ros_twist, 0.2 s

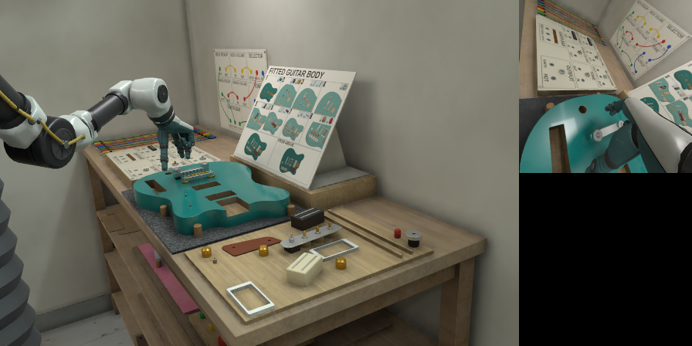R 635 -140 945, 0 0 -100, 100 8 0, 96, tips 15 -12 123, 24 106 124, 7 105 126, -10 40 66, -21 39 60. Base. Camera -400 -835 1272, 88 38 -30, 38 -92 -7

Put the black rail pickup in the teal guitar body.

twist: {linear: {x: -0.001, y: -0.003, z: 0.003}, angular: {x: 0.00, y: 0.00, z: 0.00}}
gripper: {position: 0.096}
thumb: {thumb_x: 0.000, thumb_y: 0.016, thumb_z: 0.002}
index: {index_x: 0.000, index_y: -0.007, index_z: 0.002}
middle: {middle_x: -0.002, middle_y: -0.010, middle_z: -0.004}
ring: {ring_x: 0.000, ring_y: 0.000, ring_z: 0.000}
little: {little_x: 0.000, little_y: 0.000, little_z: 0.000}
cmd_vel: {linear: {x: 0.000, y: 0.000}, angular: {z: 0.00}}
